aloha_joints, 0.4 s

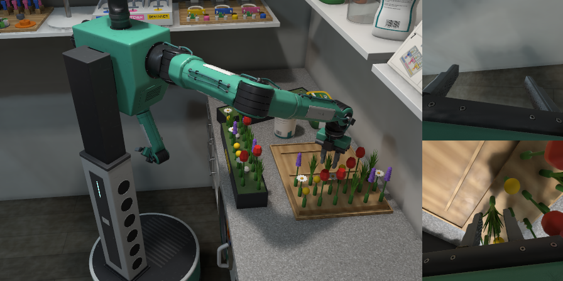R joints 69 108 -93 89 97 -68 -19, 283 -781 1042, -1 0 -100, -4 -100 0, 35. L joints 34 4 -137 46 -140 90 -50, 330 286 587, 24 86 -44, 59 -49 -64, 110. Torso joints 797. Base. Camera -894 -1175 1939, 65 52 -56, 62 -79 -2
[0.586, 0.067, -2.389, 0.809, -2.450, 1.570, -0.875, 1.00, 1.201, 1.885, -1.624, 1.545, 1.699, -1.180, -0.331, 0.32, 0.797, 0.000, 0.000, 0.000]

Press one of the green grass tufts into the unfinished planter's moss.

[0.585, 0.067, -2.389, 0.809, -2.450, 1.570, -0.874, 1.00, 1.203, 1.900, -1.587, 1.561, 1.695, -1.218, -0.325, 0.00, 0.797, 0.000, 0.000, 0.000]
